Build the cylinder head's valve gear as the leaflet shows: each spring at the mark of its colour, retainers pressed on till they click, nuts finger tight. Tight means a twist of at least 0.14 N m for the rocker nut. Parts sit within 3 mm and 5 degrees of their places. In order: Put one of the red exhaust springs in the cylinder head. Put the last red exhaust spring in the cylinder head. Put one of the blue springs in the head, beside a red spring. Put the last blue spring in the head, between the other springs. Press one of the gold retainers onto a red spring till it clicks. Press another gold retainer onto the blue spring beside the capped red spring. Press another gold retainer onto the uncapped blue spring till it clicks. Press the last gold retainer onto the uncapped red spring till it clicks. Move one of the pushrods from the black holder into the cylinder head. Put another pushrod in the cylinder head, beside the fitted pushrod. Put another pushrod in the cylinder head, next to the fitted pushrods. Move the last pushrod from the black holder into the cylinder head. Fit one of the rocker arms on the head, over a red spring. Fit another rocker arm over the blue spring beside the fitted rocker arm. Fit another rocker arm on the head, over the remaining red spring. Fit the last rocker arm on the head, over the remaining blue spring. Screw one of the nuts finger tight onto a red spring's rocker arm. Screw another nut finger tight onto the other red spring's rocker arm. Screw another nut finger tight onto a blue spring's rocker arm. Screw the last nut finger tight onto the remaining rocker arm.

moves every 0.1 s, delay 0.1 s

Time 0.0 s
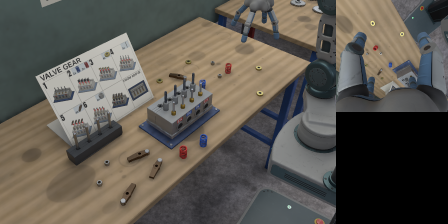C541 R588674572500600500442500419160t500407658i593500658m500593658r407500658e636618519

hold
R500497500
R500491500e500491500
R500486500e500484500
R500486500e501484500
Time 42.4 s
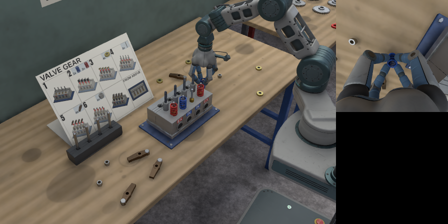C541 R539730567500600500408500461024t500479657i522500657m500521657r479500657e594629534

R495454483
R494453480
R493453477
R492454475e508491486
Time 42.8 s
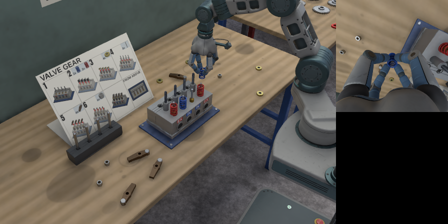C541 R537711560499600500408500461024t500479657i522500657m500521657r479500657e598622527

R492456471
R492458469
R489462465
R487466461
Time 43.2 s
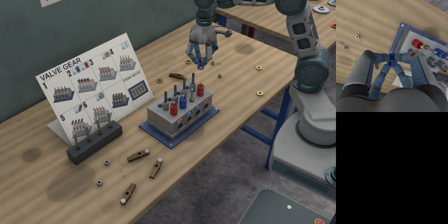C541 R534694549499600500408500461024t500479657i522500657m500521657r479500657e601619523

R487474457
R486485454
R487500456
R488513461
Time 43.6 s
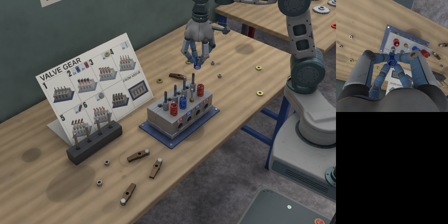C541 R528682528500600500408500461024t500479657i522500657m500521657r479500657e598616514

R492522472
R495525483
R497520492
R499513497
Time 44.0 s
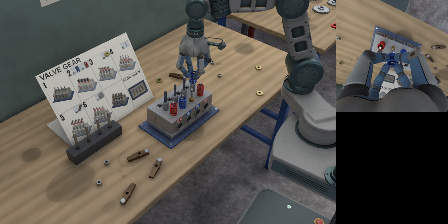C541 R525691518500600500408500461024t500479657i522500657m500522657r479500657e596617512

R500507499
hold
hold
hold
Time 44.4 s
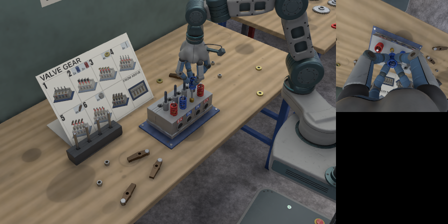C541 R524694517500600500408500461024t500479657i522500657m500522657r479500657e595617512

R500507500
R500515500
R500520501
R501521501
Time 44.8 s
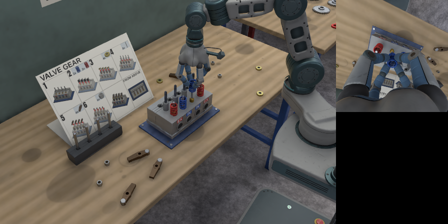C541 R524699517500600500408500461024t500479657i522500657m500522657r479500657e595617512

R501520500
R500517500
R500513500
R500510500
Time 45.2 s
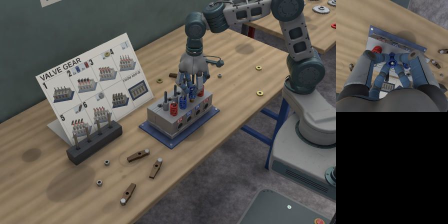C541 R524707517500600500408500461024t500479657i522500657m500522657r479500657e593619513

R500509500
R500508500
hold
R500501500
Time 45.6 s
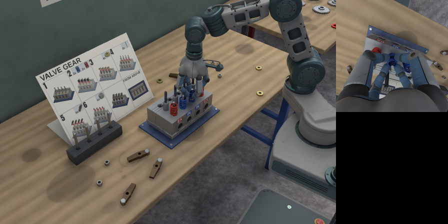C541 R524711517500600500408500461024t500479657i522500657m500522657r479500657e592619513

hold
hold
Rt500506498i489500495m500489495r511500495
Rt500502499i496500498m500496498r504500498
Rt500499500i501500500m500501500r499500500
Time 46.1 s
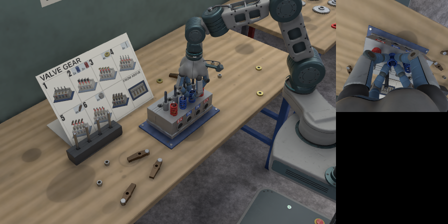C541 R524711517500600500408500461024t500479657i522500657m500522657r479500657e592619513

Rt500497500i503500500m500503500r497500500
Rt500496500i504500500m500504500r496500500
hold
Ri502500500
hold
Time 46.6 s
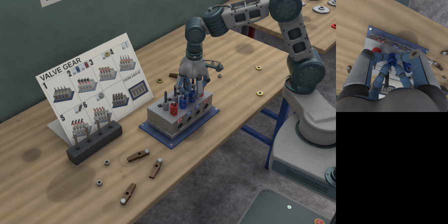C541 R524711517500600500408500461032t500474657i526500657m500526657r475500658e592619513

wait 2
R500492500
R500484500
R501479500r499500500
R501477500t500499500
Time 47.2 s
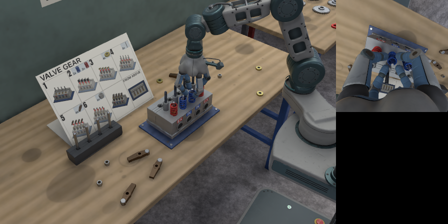C541 R524706517500600500408500461033t500474657i527500657m500526657r474500658e593618512

R500476500
R502476501m500501500r499500500
R511479506500501500500
R522483512500502500500
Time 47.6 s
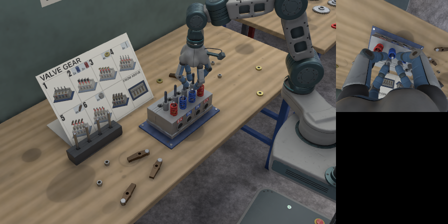C541 R525697517500600500408500461034t500473657i527500657m500527657r474500658e596617512

R535490518500503499500
R543497522500505499500
R547504524500506500500
R548508524500506500500
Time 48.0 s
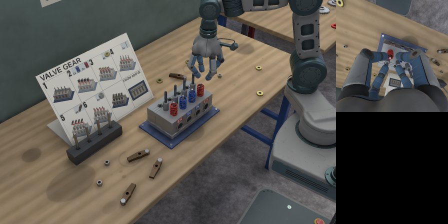C541 R538692524500600500406500466035t500473657i527500657m500527657r473500658e609614514

R547512524500506499500
R546514524500507499500
R546516524500507499500
R546517523500507500500
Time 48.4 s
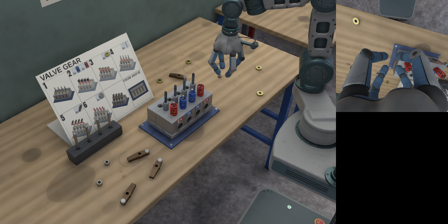C541 R559697535500600500403500475035t500473657i527500657m500527657r473500658e625612514

R545519523500507500500e528500500
R545520523500507499500
R545521522500507500500
R542523522500506500500
